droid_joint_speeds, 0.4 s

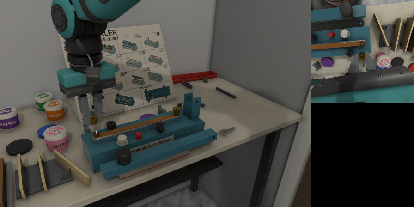R joints -34 2 115 0 63 12, 544 320 97, 0 0 -100, -36 93 0, 18. Camera 33 313 379, 86 -24 -45, -27 -96 0

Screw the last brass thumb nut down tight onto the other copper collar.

[-0.01, -0.03, 0.02, 0.00, 0.00, -1.70, 1.00]
